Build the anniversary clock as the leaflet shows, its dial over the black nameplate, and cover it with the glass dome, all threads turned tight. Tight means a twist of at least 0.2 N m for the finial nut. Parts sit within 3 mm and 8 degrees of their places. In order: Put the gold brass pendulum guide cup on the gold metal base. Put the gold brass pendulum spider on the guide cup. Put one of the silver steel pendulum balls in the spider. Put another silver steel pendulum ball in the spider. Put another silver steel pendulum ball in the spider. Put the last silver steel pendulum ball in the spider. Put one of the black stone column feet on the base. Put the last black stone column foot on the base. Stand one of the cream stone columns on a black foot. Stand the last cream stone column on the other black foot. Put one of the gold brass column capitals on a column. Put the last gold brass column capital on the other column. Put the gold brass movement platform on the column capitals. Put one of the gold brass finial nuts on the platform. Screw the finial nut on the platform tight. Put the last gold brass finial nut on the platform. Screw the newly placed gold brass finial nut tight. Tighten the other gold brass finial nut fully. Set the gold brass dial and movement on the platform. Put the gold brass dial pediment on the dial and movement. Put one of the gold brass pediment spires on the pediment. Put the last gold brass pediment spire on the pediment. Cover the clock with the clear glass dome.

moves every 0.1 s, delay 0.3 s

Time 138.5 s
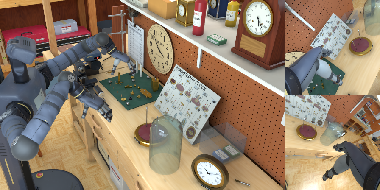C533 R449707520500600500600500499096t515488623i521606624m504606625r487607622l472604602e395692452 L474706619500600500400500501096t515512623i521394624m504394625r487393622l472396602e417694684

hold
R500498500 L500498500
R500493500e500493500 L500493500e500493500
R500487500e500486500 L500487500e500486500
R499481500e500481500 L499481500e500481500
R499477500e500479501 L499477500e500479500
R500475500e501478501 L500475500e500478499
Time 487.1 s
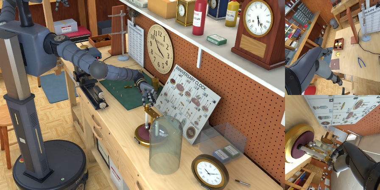C533 R508739589478530407597500477003t518533623i516559623m507544568r490541560l479540555e445686588 L355668798500600500452500412096t515512623i521394624m504394625r487393622l472396602e270656778

Rt498500499 L499499498
hold
Rt498503500
Rt497498502i499505502m500500508r500499507l501499506
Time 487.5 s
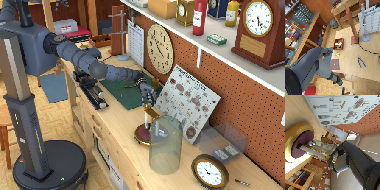C533 R507739588478530407597500477008t519530623i516564623m507544566r490541559l478540554e444686588 L355668798500600500452500412096t515512623i521394624m504394625r487393622l472396602e270656778

Rt498502501i500501501m500500507r500499506l501499505
Rt499506499i500496500m500500502r500500502l501500501
Rt499497500i499501500m499500502r500500502l500500502
R499500500500496500500
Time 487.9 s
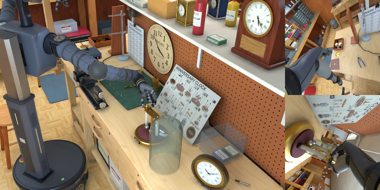C533 R507739587478529407597500477012t516528624i516567625m507543570r490540563l479539557e444686588 L355668798500600500452500412096t515512623i521394624m504394625r487393622l472396602e270656778

R498499500500489500500t499495501i499504501m500500502l500500502
R497499500500485500500t500498501m500500501
R497499500500483500500
R497499500500483500500t500501500
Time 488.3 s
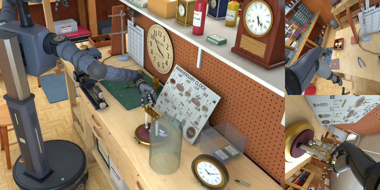C533 R507739587482529406598500481015t515525624i515568625m506543574r490540566l479539560e441685585 L355668798500600500452500412096t515512623i521394624m504394625r487393622l472396602e270656778

R497499500500483500500i500499500
R497500500500483500500
R496501499500483500500
R496500499500483500500e476491486
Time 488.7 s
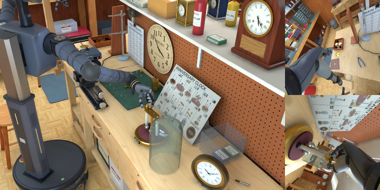C533 R507739587503529404600500504017t515524625i515569626m506543574r490540566l479539559e435683580 L354668798500600500452500412096t515512623i521394624m504394625r487393622l472396602e270656778

R497500499500483500500e476490487
R497500498500483500500
R497501498500483500500
R498501499500487500500
